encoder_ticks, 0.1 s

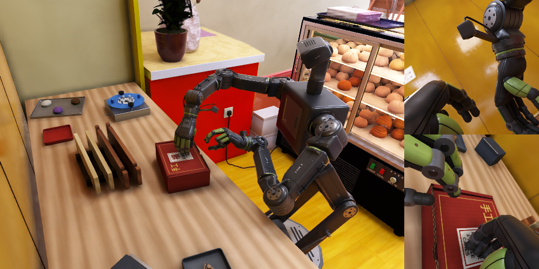R joints 96 21 -92 77 99 -56 -7, 556 13 97, -2 -3 -100, 47 88 -4, 35, tips 15 21 124, 21 72 126, 4 71 125, -13 72 122, -27 74 109. L joints 53 29 -85 130 -52 -99 74, 477 75 158, 93 13 -35, -35 -1 -94, 26, tips 15 -26 124, 24 -67 125, 6 -67 125, -10 -40 66, -21 -39 59. Torso joints 425. Base. Camera 678 1059 820, -14 -84 -52, -99 15 3
3141,2283,997,2925,3177,1408,1972,35,15,21,124,21,72,126,4,71,125,-13,72,122,-27,74,109,2656,2375,1086,3524,1457,918,2891,26,15,-26,124,24,-67,125,6,-67,125,-10,-40,66,-21,-39,59,425,0,0,2048

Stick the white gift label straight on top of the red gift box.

3167,2289,1001,2925,3199,1386,1968,36,15,21,124,21,72,126,4,71,125,-13,72,122,-27,74,109,2656,2374,1087,3526,1457,917,2888,26,15,-26,124,24,-67,125,6,-67,125,-10,-40,66,-21,-39,59,424,0,0,2048
